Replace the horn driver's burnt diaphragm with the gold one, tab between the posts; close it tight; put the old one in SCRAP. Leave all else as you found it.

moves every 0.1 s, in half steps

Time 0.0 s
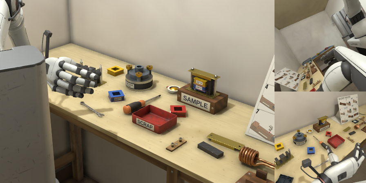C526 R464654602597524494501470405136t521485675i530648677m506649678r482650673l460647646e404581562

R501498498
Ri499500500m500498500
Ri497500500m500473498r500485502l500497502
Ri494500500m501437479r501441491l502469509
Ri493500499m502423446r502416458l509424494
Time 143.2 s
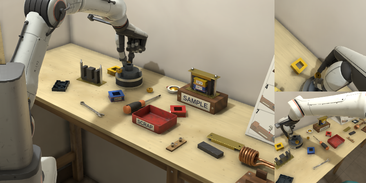C526 R490678694500600499552500585009t521546676i522588678m510564589r486560580l469560572e433588573

R497496497502508501500t500509498i501488497
R497496497502518501500t500504499i500495499
R497494497499532502500t500499500i500501500
R499494497499548502500
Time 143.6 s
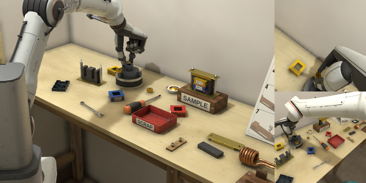C526 R490678694499600500567500574010t521545676i522590679m510564589r486560580l469560572e432588573

R498494499500556500500t501498500i501501499
R500496500498560499500t500497500i500501500
R501498498498564499500t500495500i499504500m500499501r500500501l500499501
R501498498498564499500t500495500i499504500m500497505r500499502l500499502
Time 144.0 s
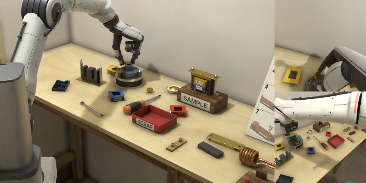C526 R490678694499600501593501537015t521542676i522593679m510563589r486560580l468559573e429591579

R501498498498564499500m500496508r500497509l501497507
R500498500496564499500i500501499m499499510r500498506l501498505
R500500500496564499500m499500506l501498507
R498500499496558499500i500499500m500500504r500500503l501499506
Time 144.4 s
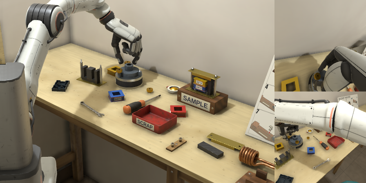C526 R490677694500600501599500490018t521539676i522595678m509561599r486558587l469556580e428602590

R501500498498554499500m500500503
R499502497498544499500m500500503r500500503
R499504496497532501500m500500503r500500503l500500502
R497504495497518501500m500500503r500500503
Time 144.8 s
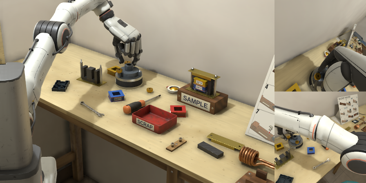C526 R491678694500600501592500462017t521539676i522595678m509560602r486558591l469556584e430619601

Rm500501503
Rr500499502
Rm499502502l501500500
Rt500502500i500497500
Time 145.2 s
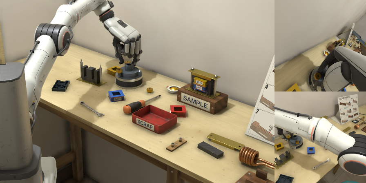C526 R490678694500600500592500461018t521539676i522595678m509561605r486557594l470556585e430622602

Rt500504500i500494500
Rt500504500i500494500
R500498500t500504500i500493499
R500498500500498500500t500504500i500493500
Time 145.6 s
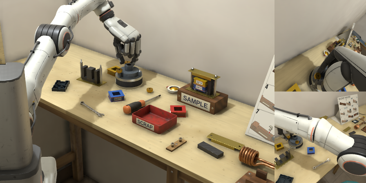C526 R490678694500600500592500461011t521543677i522588678m509562606r486557594l470556585e431622603

R499498497t500499500
R499496496502496501500t500502499i500498499l500500499
R499498497500484500500t501507498i501494497m500500497r500501497l500500497
R499498497500470500500t501513497i502490496m500499495r500500496l501500496
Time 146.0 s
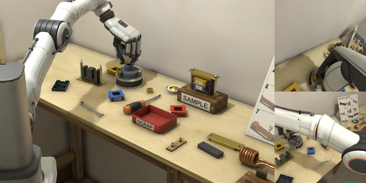C526 R491678694500600499595500469010t522543676i522586678m509563604r486557592l470556583e430618600

R498496499501456498500t501513497i502490497m500499495r500500496l501501496
R499496497503446499500i502489497m500500495r500500496l501501496
R499496497503440499500m500500495r500500496l501501496
R499496497502432501500r499500496
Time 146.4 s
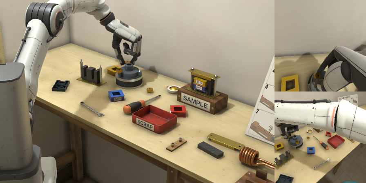C526 R491678694500600498599500511008t522545676i523586678m509562598r487557587l470557578e428601589

R499496497504424501500m500500496r499501496l500501497
R497496497504424499500t500511497m500500496r499501496l500500497
R497496497504426499500m500500496r500501496l500501497
R497496497504432501500m500500496r500501497l500501497
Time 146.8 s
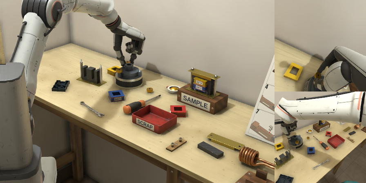C526 R490678694500600499578501563008t522546676i522587678m509562593r486558582l470558574e430590577

R499496497504440501500m500501496
R499494497502452501500t500509498r500502498l500501498
R499494497502466501500
R499496497504480501500
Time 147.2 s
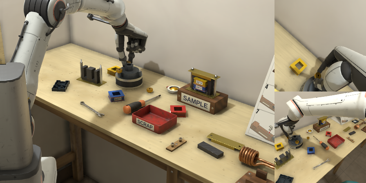C526 R490678694501600499554500584008t521546676i522587678m509563590r486559580l469559572e433588573

R499496496504492501500i502486496m500501499r499502499
R499494497
hold
Rt500508497i501488496
R497496497500506500500t500504499i500495499
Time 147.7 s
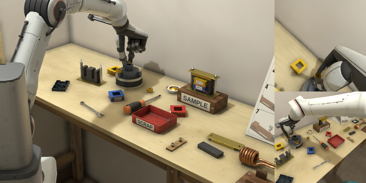C526 R490678694500600500553500585009t521546676i522587678m509564589r486561579l469559572e433588572

R497496497500512500500t501500500i500501500
R497496497499528502500t500499500
R499496497499544502500t500498500i500501500
R499496497498554499500t500497500i500501499
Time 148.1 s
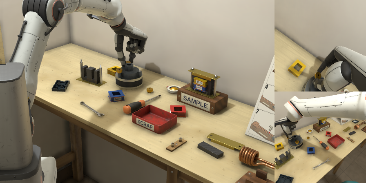C526 R490678694499600500569500573012t521544676i522590679m509564589r486561579l469559572e431588574

R499494497499558497500t500496500i500503499
R498496499499562497500t500496500i499505499m500497505r500498506l501498505
R500498500498564499500m500499505r500498505l500498505
R500498500498564499500i499502500m500499510r500497510l501497508
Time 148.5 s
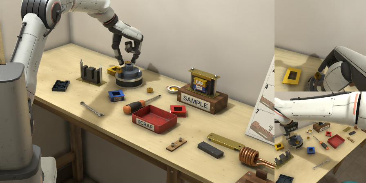C526 R490677694499600501594500534017t521540676i521595678m509562593r486559584l469557576e429593580

R501498498498564499500i500499500m500500506r500500506l500499505
R499500497498564499500m500500503r500500505l500500504
R498500499496558499500m500498505r500500503l501500502
R500500500496554501500r500500503l501500502
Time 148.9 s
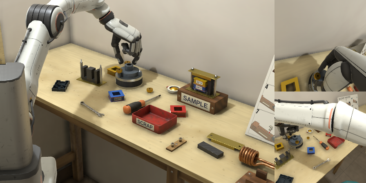C526 R490677694500600501599500488017t521540676i522595678m509561599r486558591l469556581e429605592

R501502498497548501500m500499505r500500502l501500502
R499504497497538501500r500499502l501500502
R497504497498522499500m500501502
Rm499501502l501499501
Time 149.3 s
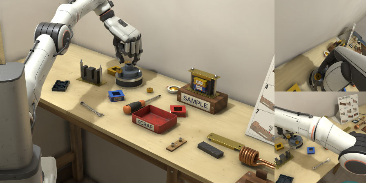C526 R491678694500600500592500461017t521540676i522595678m509560604r486557593l470556584e430621602

Rm499502502
hold
Rt501499500i499500500
Rt501503500i500496500
